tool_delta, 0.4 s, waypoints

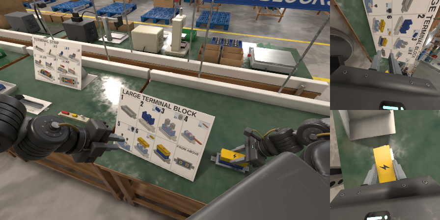R 297 620 325, -50 85 18, 33 0 94, 41. L -150 429 272, 49 77 42, 58 -64 50, 22. Head -29 46. Camera 1512, 0 72 70, 100 0 0

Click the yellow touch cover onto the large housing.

R499501501500500500490 L501501501500500500500 E501500
